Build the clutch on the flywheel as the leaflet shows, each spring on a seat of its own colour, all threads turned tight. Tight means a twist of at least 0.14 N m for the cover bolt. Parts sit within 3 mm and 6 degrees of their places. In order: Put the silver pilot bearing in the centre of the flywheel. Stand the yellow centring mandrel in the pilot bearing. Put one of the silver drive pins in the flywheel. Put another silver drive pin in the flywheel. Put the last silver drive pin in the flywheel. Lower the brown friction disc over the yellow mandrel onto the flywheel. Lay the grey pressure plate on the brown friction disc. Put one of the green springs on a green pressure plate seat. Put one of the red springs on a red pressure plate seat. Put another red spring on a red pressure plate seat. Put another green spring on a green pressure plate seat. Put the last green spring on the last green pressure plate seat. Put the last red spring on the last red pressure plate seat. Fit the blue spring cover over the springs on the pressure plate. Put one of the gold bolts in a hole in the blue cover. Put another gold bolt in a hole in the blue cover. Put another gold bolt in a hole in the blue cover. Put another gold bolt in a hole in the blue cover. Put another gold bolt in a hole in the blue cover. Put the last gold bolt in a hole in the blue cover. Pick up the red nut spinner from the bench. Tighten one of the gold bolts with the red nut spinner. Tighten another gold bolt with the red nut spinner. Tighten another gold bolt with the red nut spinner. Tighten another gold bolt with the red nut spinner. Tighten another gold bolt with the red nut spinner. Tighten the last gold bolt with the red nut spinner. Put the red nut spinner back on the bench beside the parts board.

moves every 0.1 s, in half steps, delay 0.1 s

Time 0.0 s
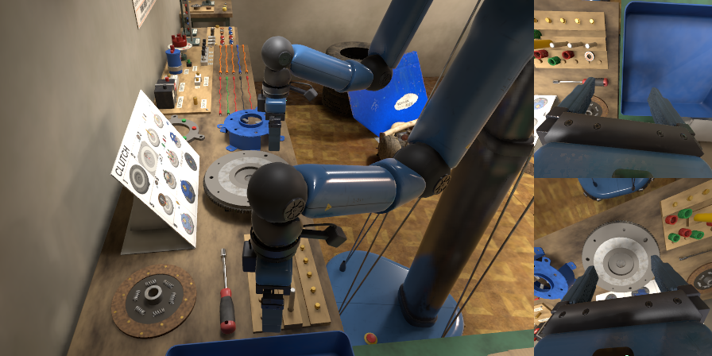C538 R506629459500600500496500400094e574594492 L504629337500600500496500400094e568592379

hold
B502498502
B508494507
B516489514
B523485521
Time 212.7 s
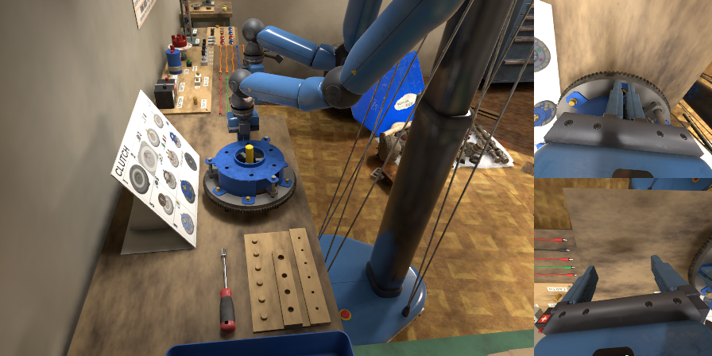C538 R489644553500600500530500405094e564599531 L482663495500600498598500521009e544586450

L498502501500500500510
L498500501500500500509
hold
hold
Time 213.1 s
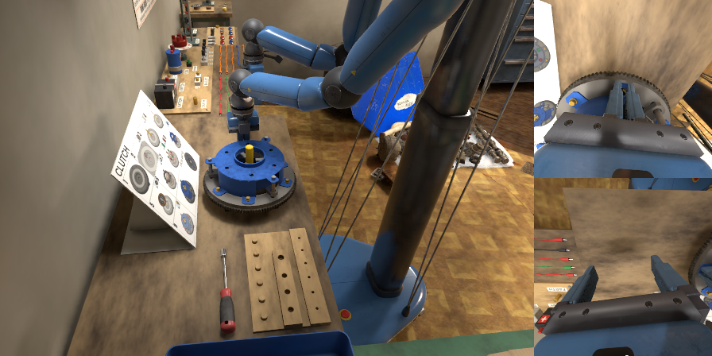C538 R488644553500600500530500405094e564599531 L482663495500600498598500521009e544586450

hold
hold
hold
hold
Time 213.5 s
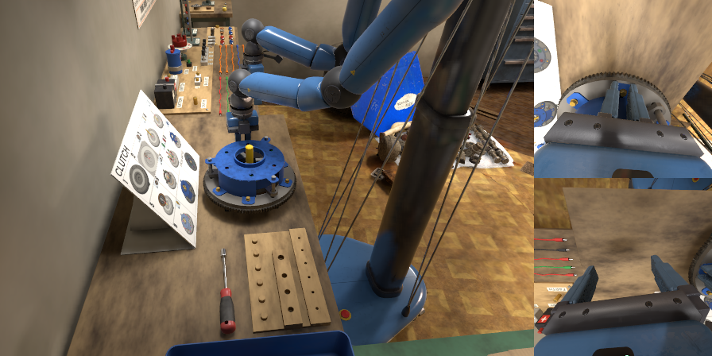C538 R488644553501600500530500405094e564599531 L481663495500600498598500521019e544586450

hold
hold
L500470500
L500438500
L499422498
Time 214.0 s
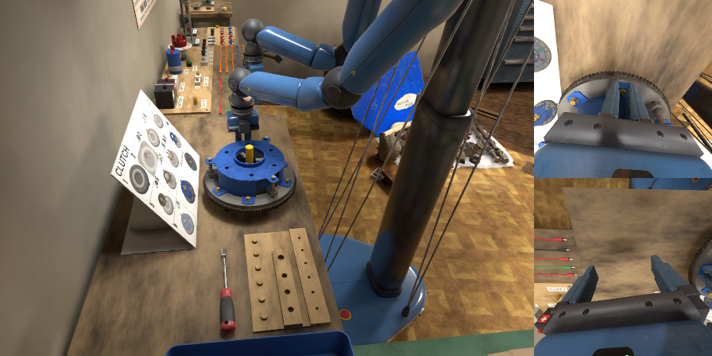C538 R488644553500600500530500405094e564599531 L481661495500600498598500521018e545587449

L500422489500500500506
L500436466
L498452441
L494456415
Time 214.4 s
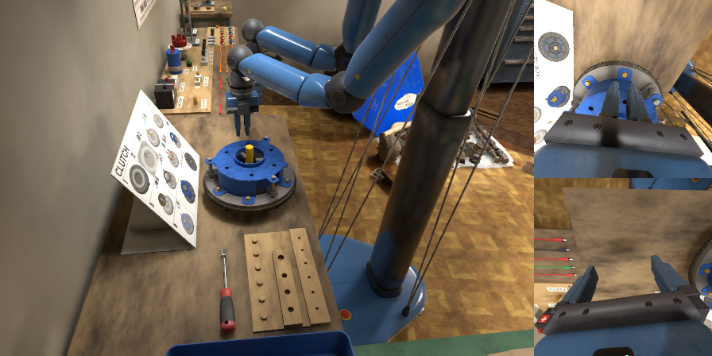C538 R488644553500600500530500405094e564599531 L481645492499600499598501521018e547589446

L495456398500502500500
L496466389
L496482384499502498500
L494506383
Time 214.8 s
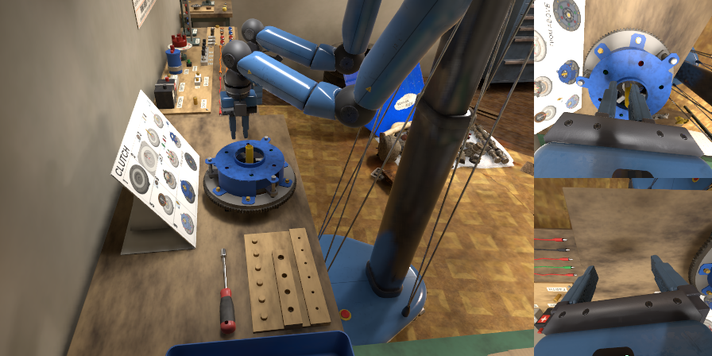C538 R488644553501600500530500405094e564599531 L480636471499600499598501520024e551592437

L494528385
L494542389500502500500
L494550391
L495552393498502501500
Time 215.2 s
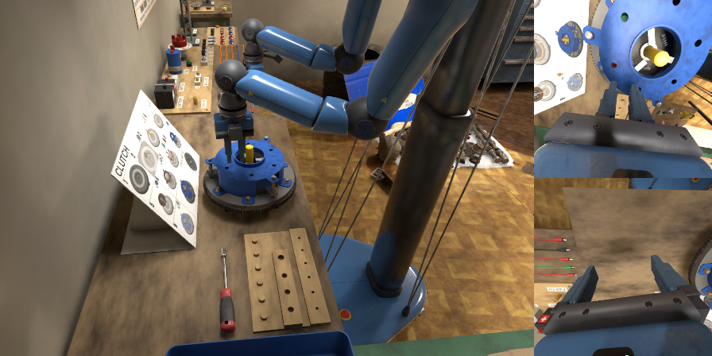C538 R488644553500600500530500405094e564599531 L479640445500600500598500519024e556595428

L495552393
L495552393500502500500
L495552393
L493552394
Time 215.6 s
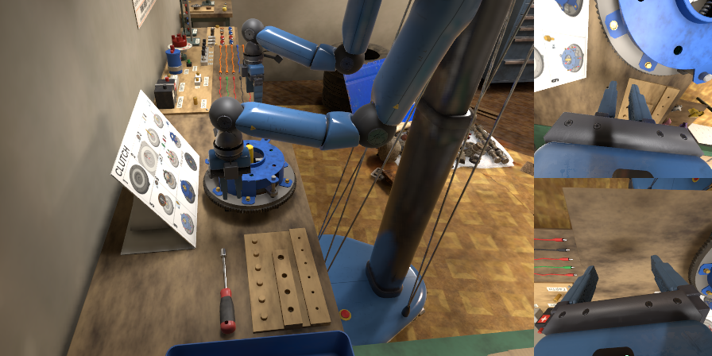C538 R488644553500600500530500405094e564599531 L478652422500600500598500517024e558596422

L493554394498502501500
L493552394
L494550396
L494544408
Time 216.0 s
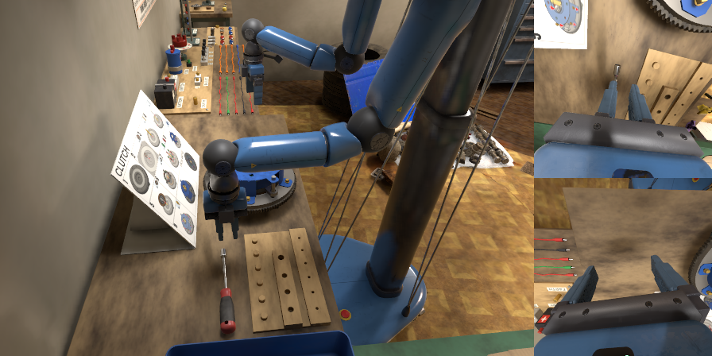C538 R488644553500600500530500405094e564599531 L477662401501600500599499516024e554595416

L497538427501502502500
L498534458
L498530488498500501500
L500518500
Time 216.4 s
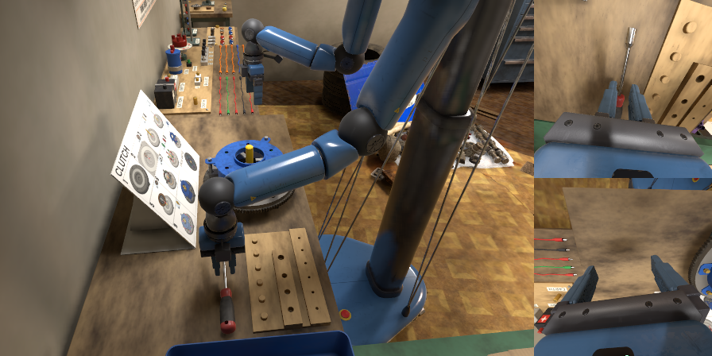C538 R488644552500600500530500405094e564599531 L477673382500600501599500515024e549592409

hold
hold
hold
hold
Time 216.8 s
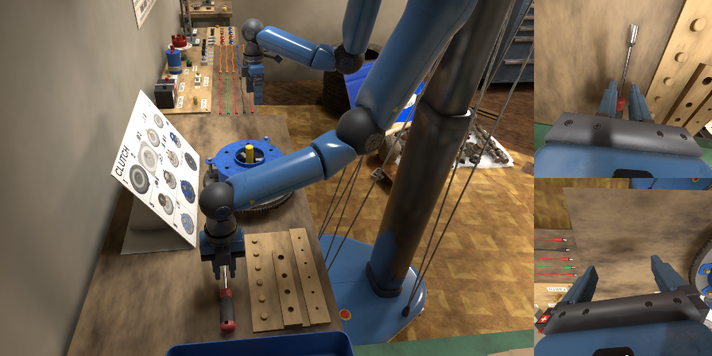C538 R488644553500600500530500405094e564599531 L477675382500600500599500516024e548592409

L500516500
L499530498
L499534498
L500530500
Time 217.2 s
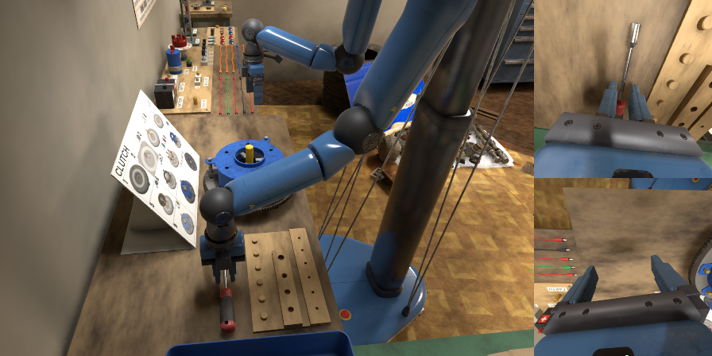C538 R488644553500600500530500405094e564599531 L477679382500600500599500516024e546591409

L500516500
hold
hold
L501500502500500500476
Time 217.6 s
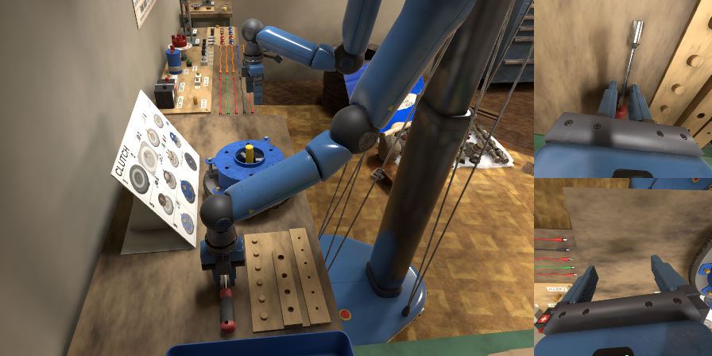C538 R488644553501600500530500405094e564599531 L476682382500600500599500516024e544590408

hold
hold
hold
hold
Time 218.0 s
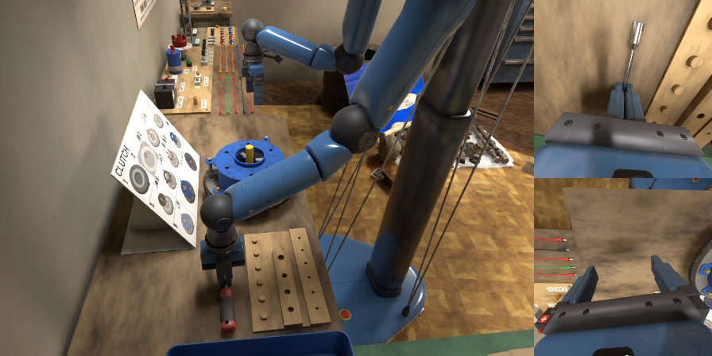C538 R488644553500600500530500405094e564599531 L476682382500600500599500516007e544590408

hold
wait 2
R507484478493502505460 L502486499
R513468453485506512460 L502472499
R517456436480508516460 L500466500500502500500
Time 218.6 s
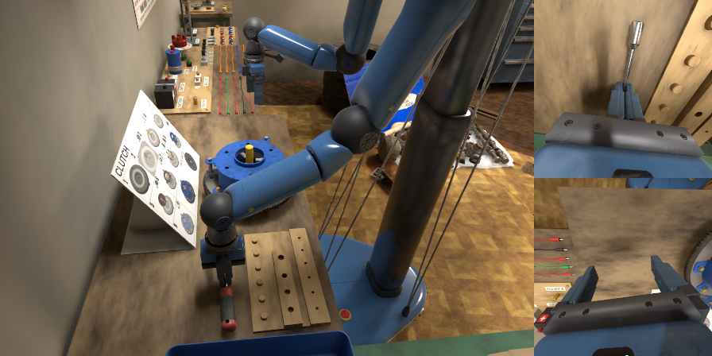C538 R489643551499600498530498405094e565599531 L477682382500600500599500516006e545590408

R521450429476508515460 L501464504503506501500
R521448424471508515473 L506464517503522503500
R521446424471508515500 L511464530505540507500
R521446424470506511500 L513464542508554510500
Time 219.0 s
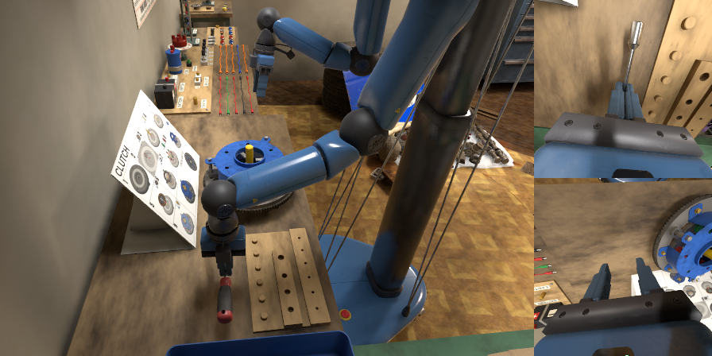C538 R493631533485597478524482405046e575599528 L477673385498600502600502503006e550592410

R521446424467506510500 L515462548509562512500
R523446423467506508500 L518460549507566512500
R523444423468504505500 L518460549507566514500
R522444422468502505500 L517462547507566514500
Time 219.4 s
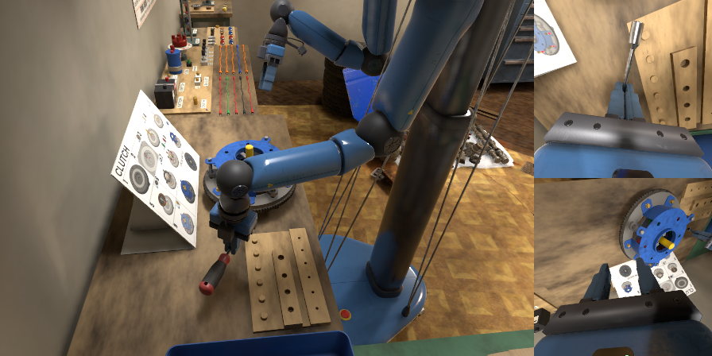C538 R499619517478588458522462410046e583598526 L481664395492599510590512457006e560596415

R522444422467502503500 L517462547505566515500
R525444423466502500500 L517462547504566518500
R524444425465500498500 L517462547503564520500
R526444425465498498500 L517462547503564520500
